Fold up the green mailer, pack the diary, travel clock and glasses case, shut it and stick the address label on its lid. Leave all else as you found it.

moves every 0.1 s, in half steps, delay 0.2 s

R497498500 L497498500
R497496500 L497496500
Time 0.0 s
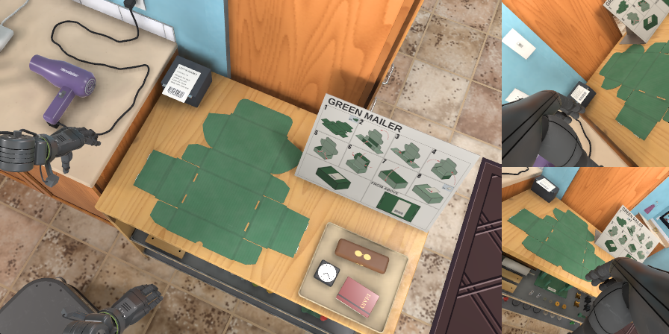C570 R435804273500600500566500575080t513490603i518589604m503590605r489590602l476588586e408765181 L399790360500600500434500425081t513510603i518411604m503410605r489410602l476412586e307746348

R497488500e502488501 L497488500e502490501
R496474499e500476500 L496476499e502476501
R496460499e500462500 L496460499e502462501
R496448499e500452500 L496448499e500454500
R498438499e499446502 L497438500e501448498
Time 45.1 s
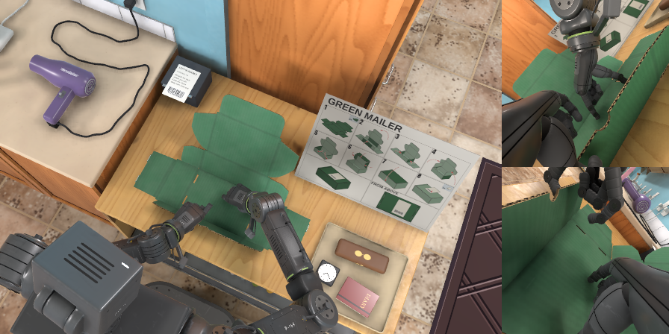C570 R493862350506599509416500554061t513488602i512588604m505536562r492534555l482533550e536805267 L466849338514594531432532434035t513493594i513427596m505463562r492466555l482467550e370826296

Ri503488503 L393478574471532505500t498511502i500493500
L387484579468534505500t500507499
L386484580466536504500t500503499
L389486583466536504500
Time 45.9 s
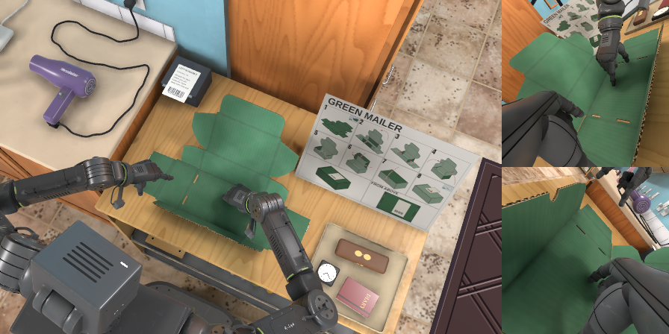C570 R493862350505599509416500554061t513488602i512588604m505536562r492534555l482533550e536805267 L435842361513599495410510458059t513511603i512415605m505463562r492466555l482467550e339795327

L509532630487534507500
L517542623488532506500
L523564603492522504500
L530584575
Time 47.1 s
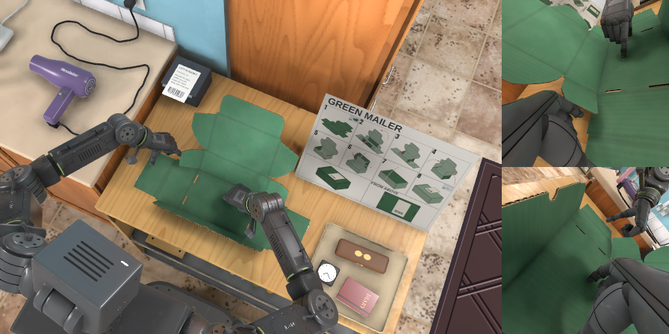C570 R493862350505599509416499554061t513488602i513587604m505536562r492534555l482533550e536805267 L442857382504598482403500475059t513511603i512415605m505463562r492466555l482467550e362800342

L560488425512478504500i501494498
L572498437513478506500i501495498
L579510455515472507500
L579518471515464507500
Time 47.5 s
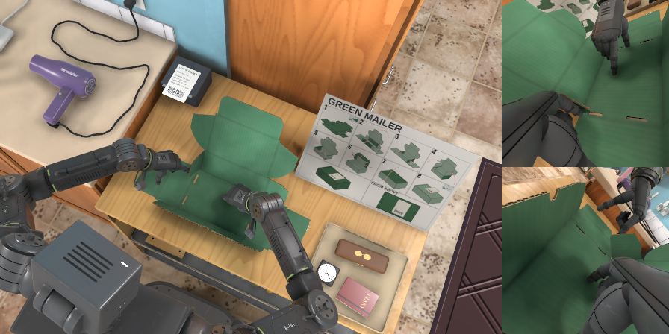C570 R493862350505599509416500554061t513488602i513588604m505536562r492534555l482533550e536805267 L448854368504599489408500462061t513511603i513411604m505463562r492466555l482467550e356801337

L572526486514458508500
L564528497512460507500
L543522501509470505500
hold
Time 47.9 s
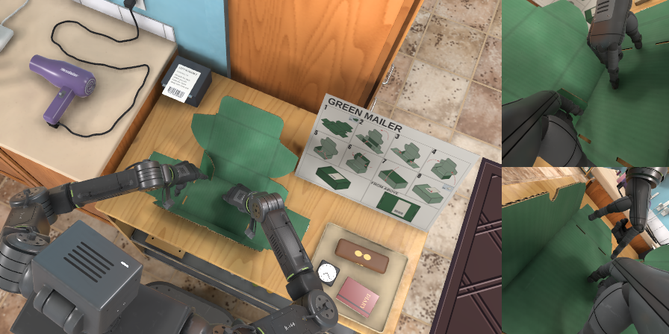C570 R493862350506599509416500554061t513488602i513588604m505536562r492534555l482533550e536805267 L461857363502600497417500444061t513511603i513412604m505463562r492466555l482467550e367811332

L507504501
Li500495498
hold
Li499496498
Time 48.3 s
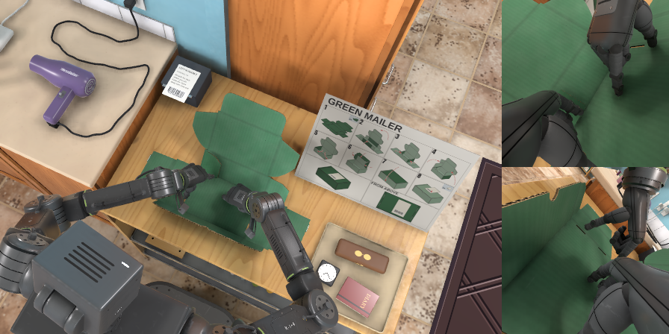C570 R493862350506599509416500554061t513488602i513588604m505536562r492534555l482533550e536805267 L465859363500600501423501436061t513511603i514412604m505463562r492466555l482467550e374815329

hold
hold
L502502501
Rt501505501
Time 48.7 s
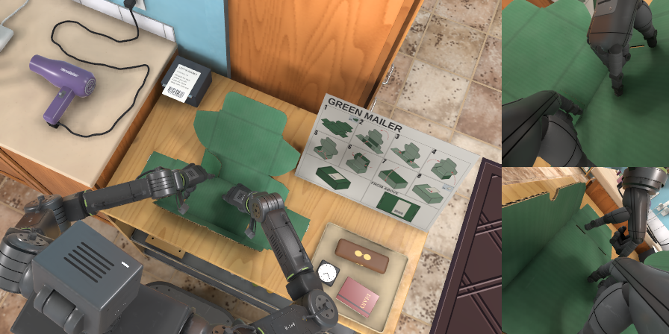C570 R493862350506599509416500554061t513488602i513588604m505536562r492534555l482533550e536805267 L465859363500600501423501436062t513511603i513410604m505463562r492466555l482467550e374816329

hold
Li500497498
hold
Li500498498
hold
Lt500498501i500500499
Ri502488503 L486494499496510499500t500491500i500506501
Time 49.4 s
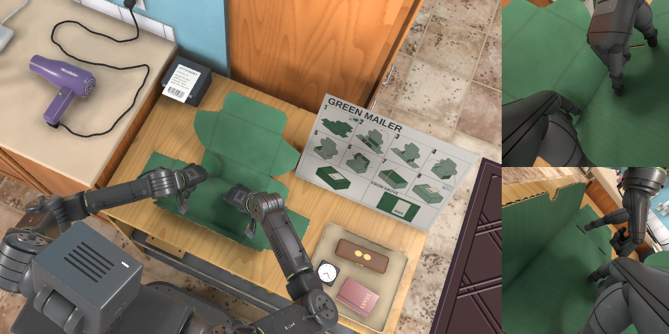C570 R493862350506599509416500554061t513488602i513588604m505536562r492534555l482533550e536805267 L465859364500600501423501436061t513511603i513411604m505463562r492466555l482467550e374816329

L464482497492524497500t500487496i500511495
L445470505489536494500t500486490i500511491
L435462515488542493500t500488487i500508488
L440450537486536492500t500495493i500503492
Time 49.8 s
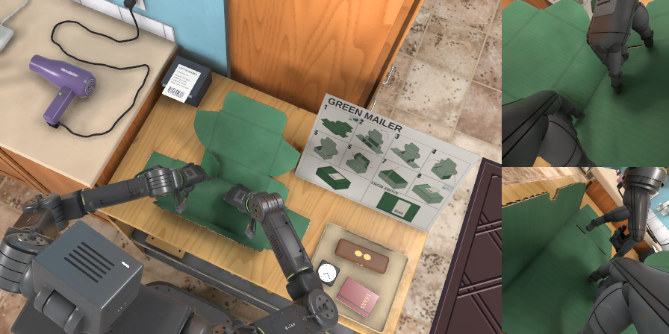C570 R493862350506599509416500554061t513488602i513588604m505536562r492534555l482533550e536805267 L463858363501600499420500440048t513502603i513420606m505463562r492466555l482467550e371814330

L448434559488528493500t500496495i500503494
L454426561488520493500t500498500i500503500
L452430544489516494500t500490498i501510498m500500498r500500498l501500498
Ri503488503 L442450500491514495500t500498500i500503499m500501500r500499500l501500500
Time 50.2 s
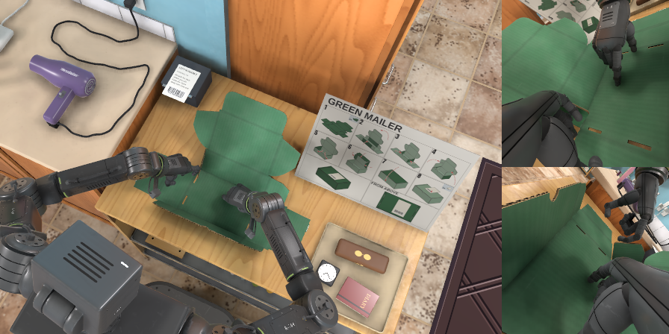C570 R493862350505599509416500554061t513488602i513588604m505536562r492534555l482533550e536805267 L453851368504600492409500458033t513491592i513429593m505463562r492466555l482467550e360804337

L427472450494514498500t500493498i501508496m500500498r500500499l500500498
L420496411494514501500t500505499i500495499m500500501r500500501l500500501
L420512391496512499500t500505500
L428526382497510500500
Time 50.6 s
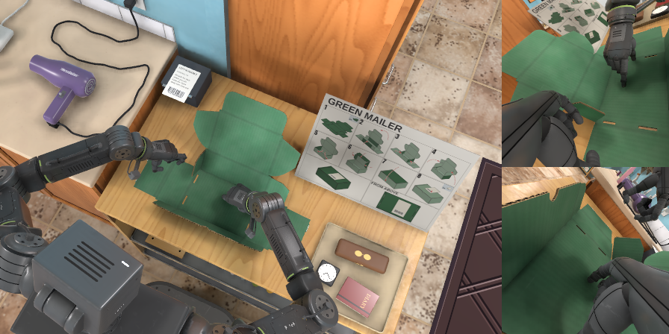C570 R493862350505599509416500554061t513488602i513588604m505536562r492534555l482533550e536805267 L444841370506599486406501466023t513485591i513436591m505464561r492466555l482467549e351796339

L436536378497508500500t500502500
L445544380499506502500
L451550388499506502500
L471562426
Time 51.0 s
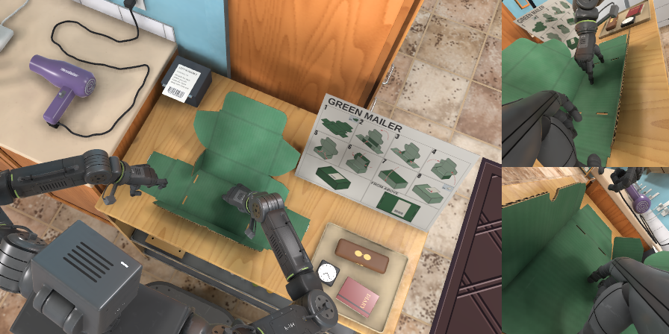C570 R493862350505599509416500554061t513488602i513588604m505536562r492534555l482533550e536805267 L431844352505599485404501472030t513490591i513431591m505463562r492466555l482467550e336789331

L498576480
L524572534500502500500
Rt502505501 L539552569
L552520579
